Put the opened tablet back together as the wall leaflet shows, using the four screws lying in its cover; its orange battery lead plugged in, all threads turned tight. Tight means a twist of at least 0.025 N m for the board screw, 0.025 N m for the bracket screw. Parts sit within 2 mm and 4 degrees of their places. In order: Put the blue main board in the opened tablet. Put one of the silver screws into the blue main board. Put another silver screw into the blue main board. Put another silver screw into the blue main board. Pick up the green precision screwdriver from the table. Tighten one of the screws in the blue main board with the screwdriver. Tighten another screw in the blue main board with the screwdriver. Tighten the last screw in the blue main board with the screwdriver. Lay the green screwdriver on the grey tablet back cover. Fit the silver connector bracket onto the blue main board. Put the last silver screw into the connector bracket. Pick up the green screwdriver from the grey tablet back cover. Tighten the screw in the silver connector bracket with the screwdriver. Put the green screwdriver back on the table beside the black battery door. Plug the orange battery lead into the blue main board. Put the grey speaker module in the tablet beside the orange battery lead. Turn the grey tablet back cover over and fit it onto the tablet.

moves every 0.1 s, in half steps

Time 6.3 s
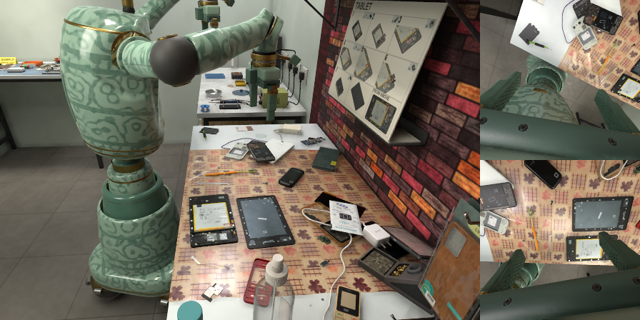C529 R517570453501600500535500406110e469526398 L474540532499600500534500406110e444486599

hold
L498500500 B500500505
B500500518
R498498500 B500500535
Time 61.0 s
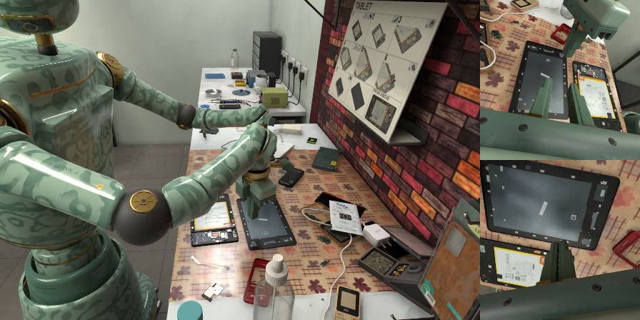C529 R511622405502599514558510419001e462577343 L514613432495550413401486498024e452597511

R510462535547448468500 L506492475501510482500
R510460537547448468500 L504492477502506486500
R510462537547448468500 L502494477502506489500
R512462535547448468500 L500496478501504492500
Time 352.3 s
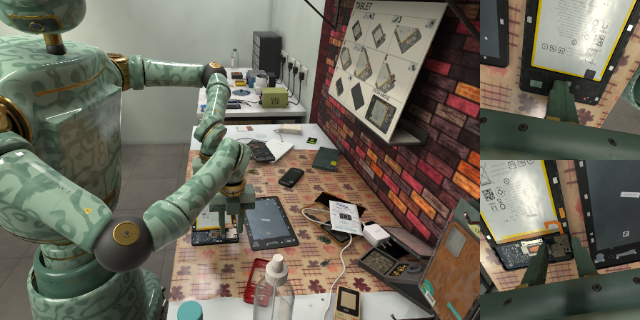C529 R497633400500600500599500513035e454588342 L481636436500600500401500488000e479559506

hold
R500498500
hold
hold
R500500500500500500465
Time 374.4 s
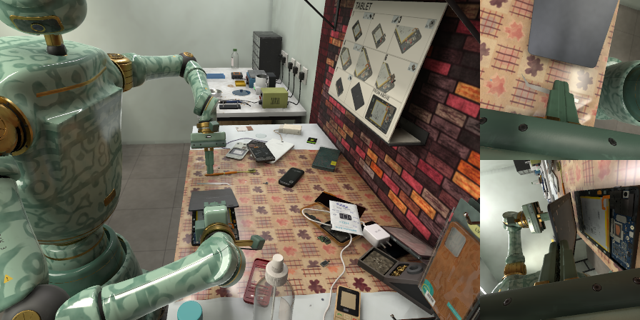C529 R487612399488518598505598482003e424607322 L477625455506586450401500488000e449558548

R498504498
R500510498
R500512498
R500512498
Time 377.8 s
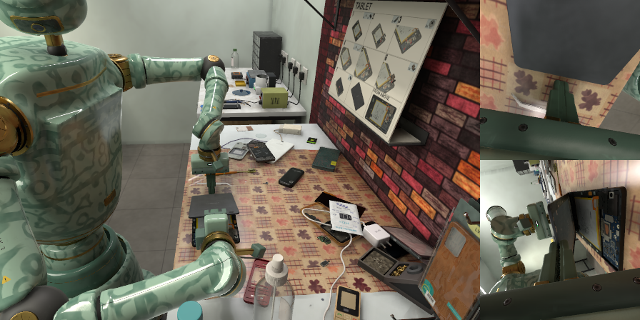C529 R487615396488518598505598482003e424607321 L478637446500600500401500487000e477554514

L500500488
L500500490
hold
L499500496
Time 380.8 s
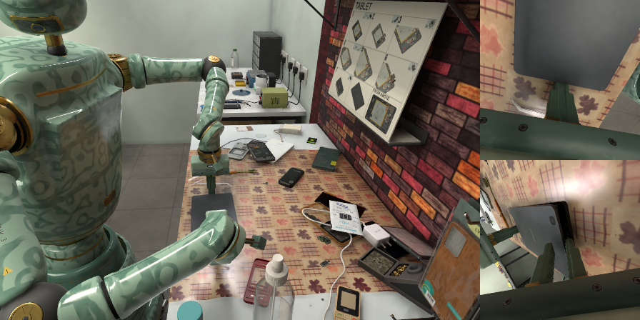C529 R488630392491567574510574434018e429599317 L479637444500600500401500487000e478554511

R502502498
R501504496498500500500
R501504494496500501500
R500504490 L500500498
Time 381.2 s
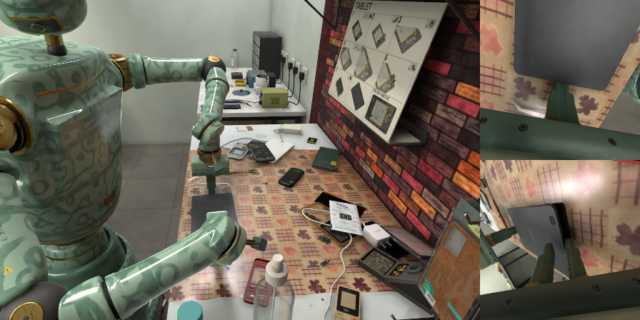C529 R489631391491568573510573433018e430599317 L479637444500600500401500487000e478554511

R500502488
R500498486 L499500496
R501494484
R502480477 L501500496
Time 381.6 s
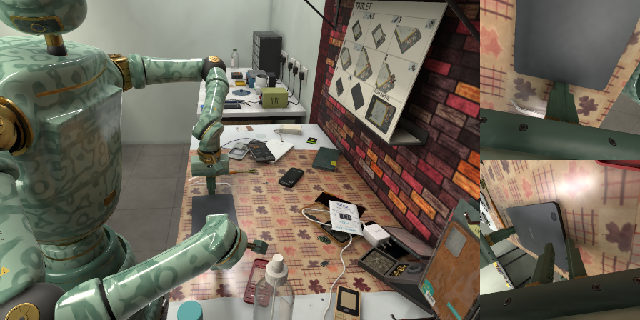C529 R489631388491568573510573433018e429598316 L479637443500600500401500487000e478554511

R502470475
R501476484
hold
hold
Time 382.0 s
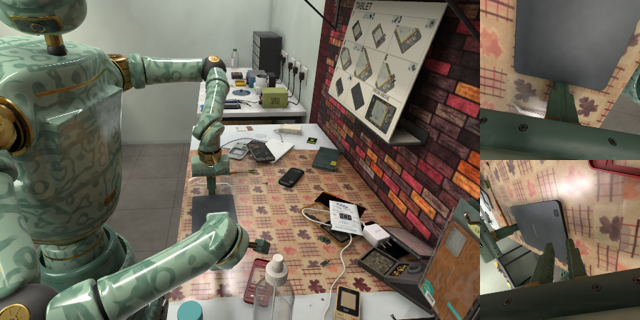C529 R489626385491568573510573433018e429596313 L479637443500600500401500487000e478555510

hold
L498492502
L498482500
L504472473
L508468440
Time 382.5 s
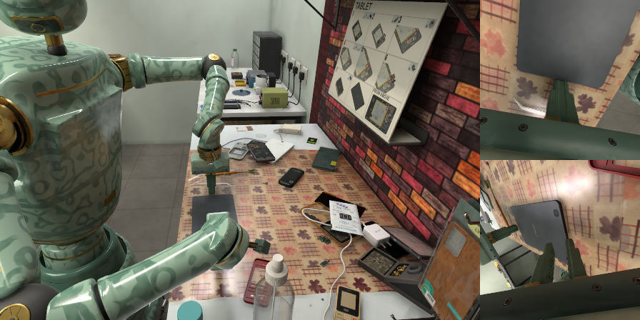C529 R489626385491568573510573433018e429596313 L479634441500600500401500487000e479552509

L512476413
L515488402
L514498400
L513502405
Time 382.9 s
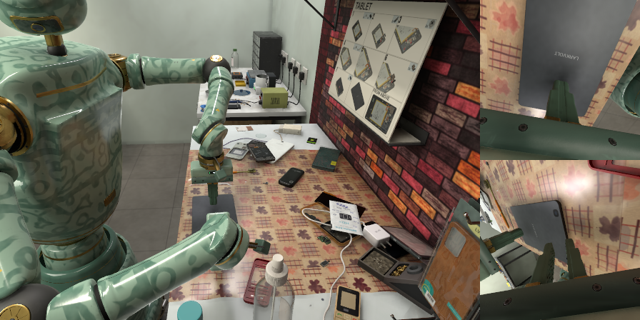C529 R489626385491568573510573433018e429596313 L482631422500600500401500487000e483551490

L506512438
L500520476
L500522498
L500516502
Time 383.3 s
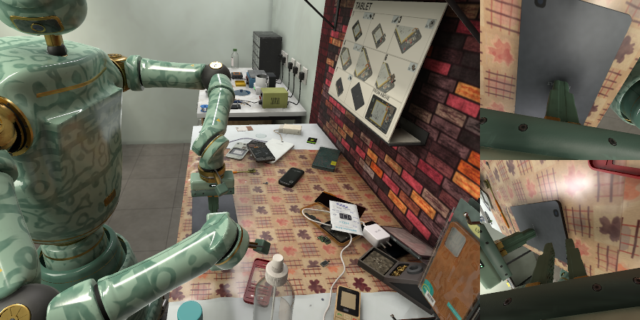C529 R489626385491568573510573433018e429596313 L483635414500600500401500487000e483554482

hold
hold
hold
L500510500
L500518500
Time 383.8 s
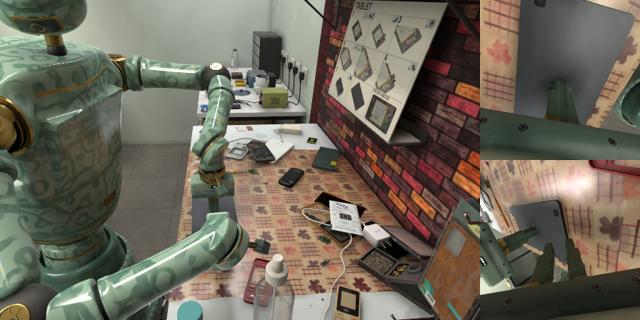C529 R489626385491568573510573433018e429596313 L483635414500600500401500487000e483555482

L500522500
L500526502
L500528502
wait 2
L498512502
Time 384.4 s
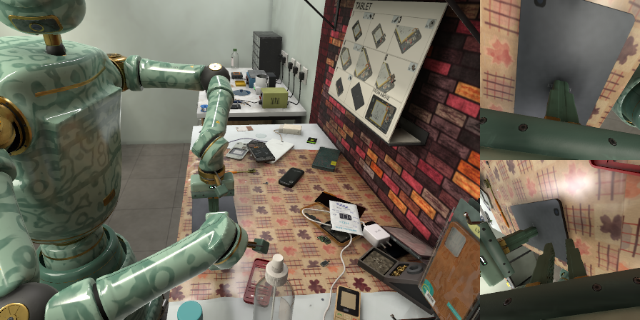C529 R489626385491568573510573433018e429596313 L483635414500600500401500487000e483555482

L498494500
L498468500
L498446500
L498456500
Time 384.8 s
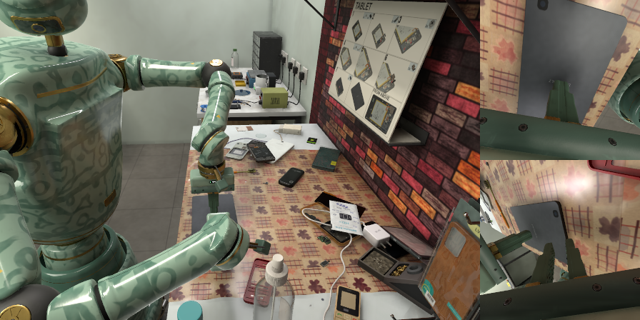C529 R489626385491568573510573433018e429596313 L483630414500600500401500487000e483551483

L500482500
R500500500
hold
R498494498498498498522 L499494504500500500540
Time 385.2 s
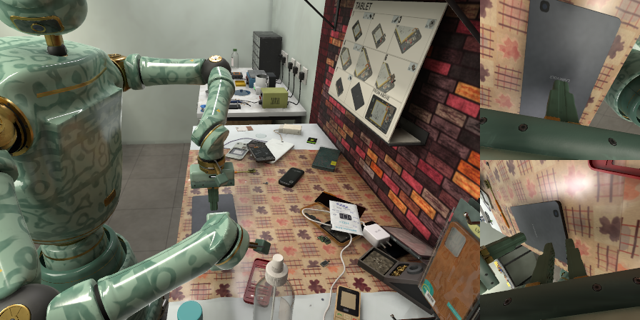C529 R489626385491568573510573433018e429596313 L483628414500600500401500487000e483550483

R492470489495488495500 L502462522500504500500
R487446480488476488500 L505430544500508500500
R482450477480460479500 L508434576500514500500
R478470475473448474500 L510458600500518500500
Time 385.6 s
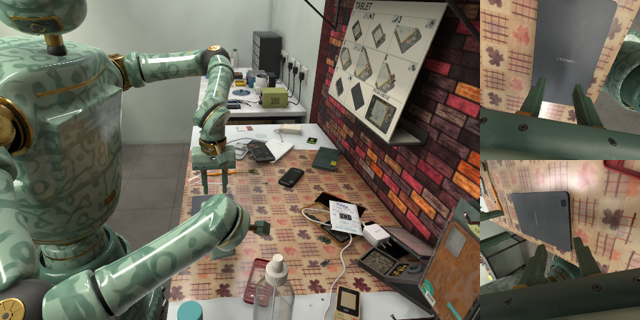C529 R487618381486575564528565430040e432589311 L484617422500600500400500493040e482543493

R480482475469440473500 L514474611500520502500
R477484473467438471500e527470506 L514476613502522502500
R477484471467438471500 L512474613502522500500
R477484471469438471500 L511476606500520500500
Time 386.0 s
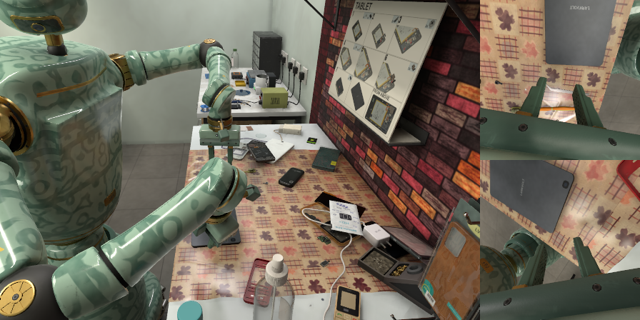C529 R482615376482591538569539439040e437583311 L487612445500600500400500508040e475541516

R479484471469438471500 L507486570
R481484471469438471500 L503494528502504500500
R483482470469438471500
R486482474469442473500e503482495
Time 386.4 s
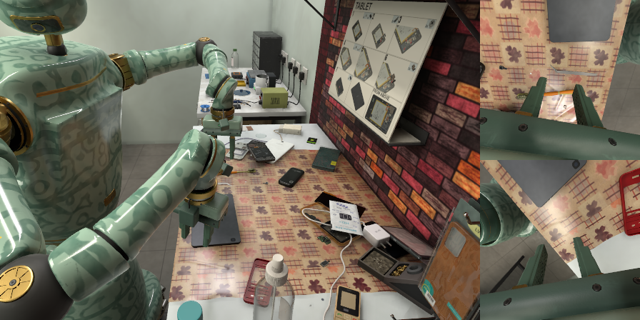C529 R478612370493599509595510471040e439577309 L489610454500600500401500514040e471542524

R490488485481464483500e502492498
R495494495493488493500e500498500
hold
R500500500
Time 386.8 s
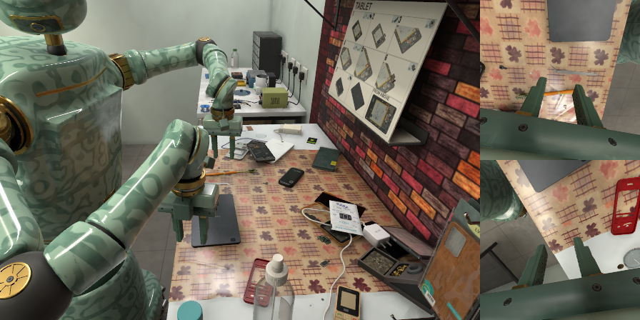C529 R477610368500600500599499486040e439576309 L489610454500600500401500513040e471541524

L498500500
hold
hold
hold
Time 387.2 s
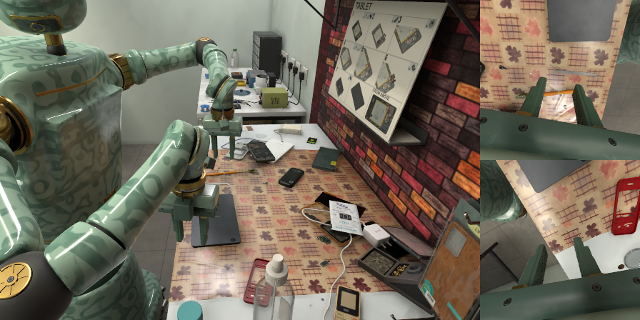C529 R477610368500600500599500486040e439576309 L489610454500600500401500513040e471542524

hold
hold
hold
hold
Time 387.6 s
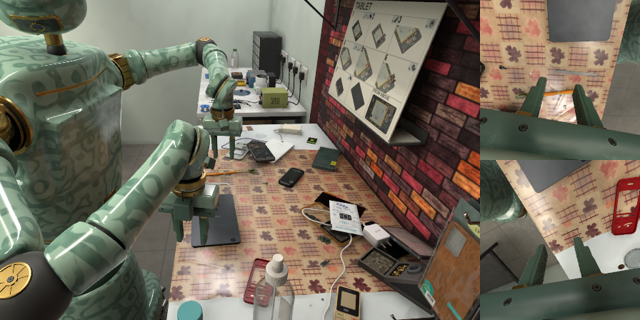C529 R477610368500600500599500486040e439576309 L488610454500600500401500513040e471542524

done
